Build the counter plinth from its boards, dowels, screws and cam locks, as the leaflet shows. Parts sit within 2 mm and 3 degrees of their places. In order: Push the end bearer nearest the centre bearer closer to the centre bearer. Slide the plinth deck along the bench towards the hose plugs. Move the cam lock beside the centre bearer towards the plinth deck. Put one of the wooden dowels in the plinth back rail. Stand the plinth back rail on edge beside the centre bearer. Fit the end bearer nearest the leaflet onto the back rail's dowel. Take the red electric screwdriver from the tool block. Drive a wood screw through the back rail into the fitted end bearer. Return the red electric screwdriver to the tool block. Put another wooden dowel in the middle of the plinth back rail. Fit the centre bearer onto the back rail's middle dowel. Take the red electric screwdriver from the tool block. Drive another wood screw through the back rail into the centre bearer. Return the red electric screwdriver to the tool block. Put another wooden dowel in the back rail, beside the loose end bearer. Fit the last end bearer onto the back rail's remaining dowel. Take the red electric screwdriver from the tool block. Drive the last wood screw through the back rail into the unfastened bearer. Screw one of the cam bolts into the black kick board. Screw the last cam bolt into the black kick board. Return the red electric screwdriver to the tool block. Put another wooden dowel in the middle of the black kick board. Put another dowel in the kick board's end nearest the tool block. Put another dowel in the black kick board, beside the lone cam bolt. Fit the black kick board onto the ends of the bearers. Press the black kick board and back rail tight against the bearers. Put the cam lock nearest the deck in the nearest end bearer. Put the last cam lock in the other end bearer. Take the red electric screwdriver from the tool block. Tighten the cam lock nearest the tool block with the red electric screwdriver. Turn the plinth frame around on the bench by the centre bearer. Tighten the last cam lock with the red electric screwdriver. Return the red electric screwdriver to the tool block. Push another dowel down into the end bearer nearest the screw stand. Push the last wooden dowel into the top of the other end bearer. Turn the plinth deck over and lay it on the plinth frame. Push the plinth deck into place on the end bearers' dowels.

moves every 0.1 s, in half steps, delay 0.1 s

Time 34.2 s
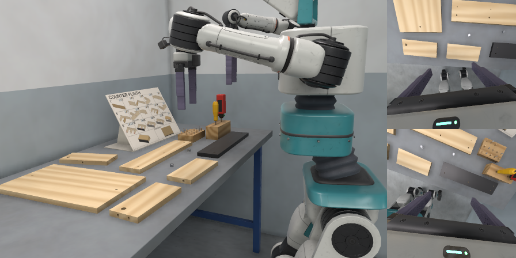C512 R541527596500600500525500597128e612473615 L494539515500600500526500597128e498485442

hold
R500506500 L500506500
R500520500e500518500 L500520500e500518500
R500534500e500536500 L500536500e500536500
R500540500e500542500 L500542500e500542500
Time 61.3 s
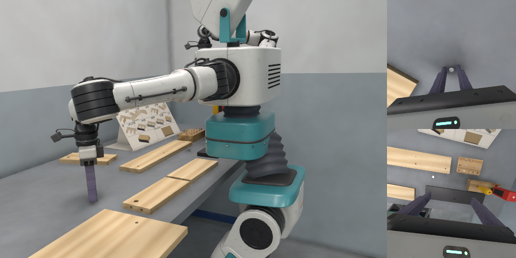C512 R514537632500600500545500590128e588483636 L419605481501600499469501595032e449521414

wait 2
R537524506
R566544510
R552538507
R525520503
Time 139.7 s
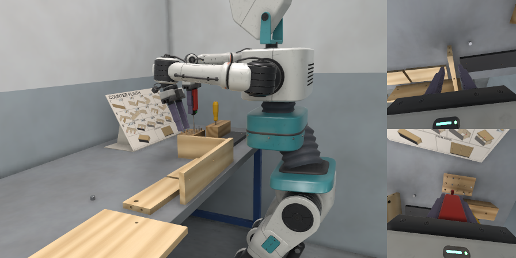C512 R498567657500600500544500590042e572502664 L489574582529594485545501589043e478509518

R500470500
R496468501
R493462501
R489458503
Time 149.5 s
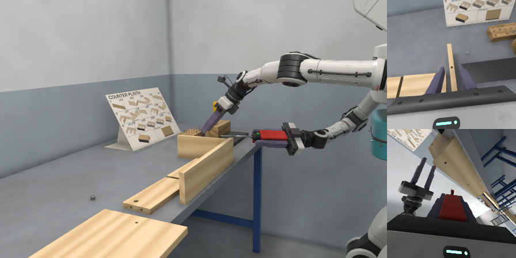C512 R556575540402488485506555416042e680576597 L510573572441576528543501590043e572510482

R516514501470522498500
R517516503472522500500
R517518503472524500500
R518518501472524497500
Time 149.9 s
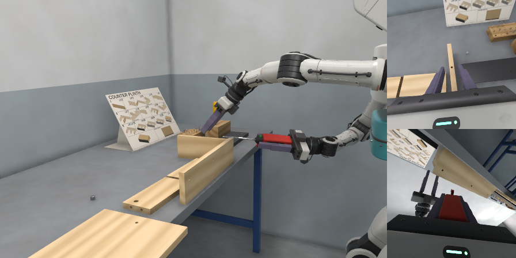C512 R559578540401487502493537407042e683582589 L510573572441576528543501590043e572510482

R521520504472524497500
R524520504473526498500
R527522504473526498500
R527522504475526497500
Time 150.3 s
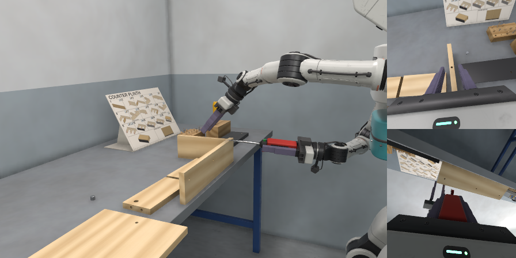C512 R564583541403491524475517405042e685588577 L510573572441576528543501590043e572510482

R530524504475528497500e502516445
R528524503476526496500e487510462
R518514501486516497500e489504483
R504504501
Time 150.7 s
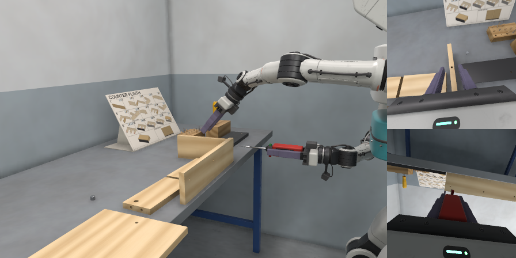C512 R570588542410500543457501410042e686592565 L510573572441576528543501590043e572510482

hold
hold
hold
hold
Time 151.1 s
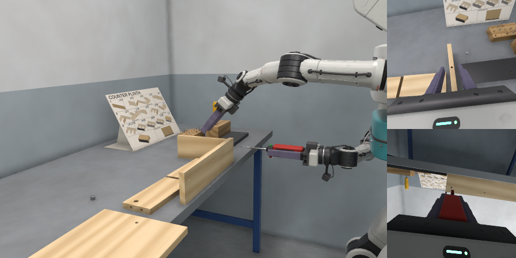C512 R570588542410500544456501410042e685592565 L510573572441576528543501590043e572510482

hold
R499498501
hold
hold
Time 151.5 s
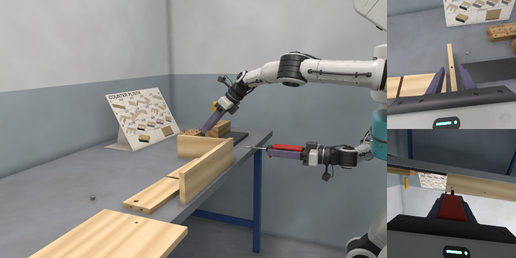C512 R570588543410500544456501410042e685592565 L510573572441576528543501590043e572510482

hold
L501526499
L503552497
R499500499499500499500 L504562499
L504558499
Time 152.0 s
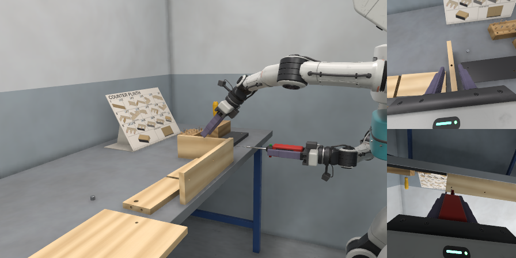C512 R570588543410500544456501410042e685592565 L510579571441576527543501590043e572513483

L504552499
L503544500
L501536501
L500528500
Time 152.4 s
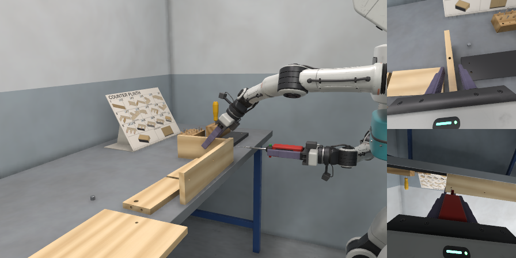C512 R570588542410500544456501410042e685592565 L511591571441576527543501590043e573519484

L501518499
hold
hold
L500498500500500500460
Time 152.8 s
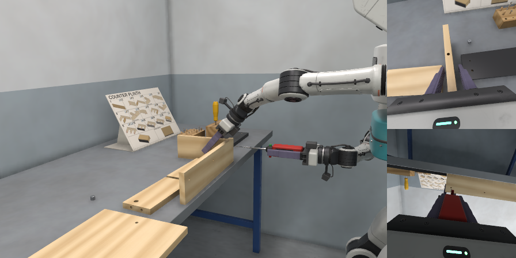C512 R570588542410500544456500410042e685592565 L511595571441576528543501590043e574522484

L499498499500500500460
L500500500500500500460
L500500500500500500462
hold
hold
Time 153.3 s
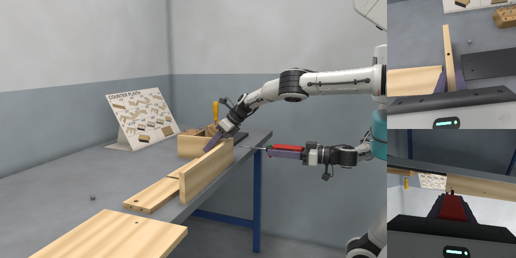C512 R570588542410500544456501410042e685592565 L511595571441576528543501590017e574522484

hold
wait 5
L499500501
hold
hold
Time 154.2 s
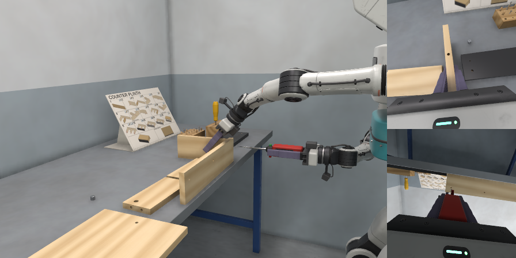C512 R570588542410500544456501410042e685592565 L511595571441576528543501590017e574522484

R493504507499500501500 L499500501
R484508513
R484506513
R490502507
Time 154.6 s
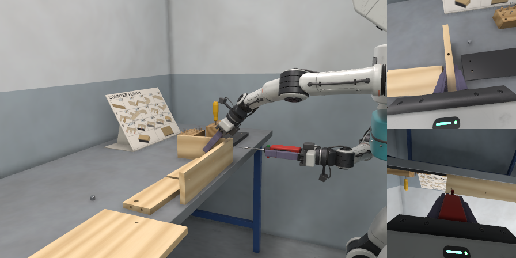C512 R568589544410500544456500410042e684592565 L511595571441576528543501590017e574522485

hold
hold
R500498500
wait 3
R496500501
R493500501
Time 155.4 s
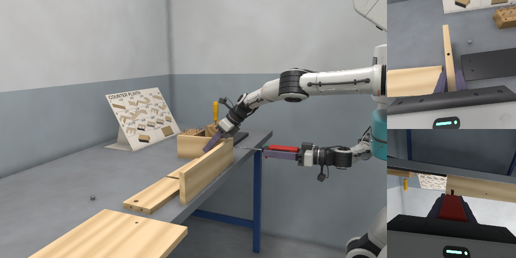C512 R567589545410500544456500410042e683591566 L511595571441576528543501590017e574522485

R492498503
R492498503
R490498504
R491500506
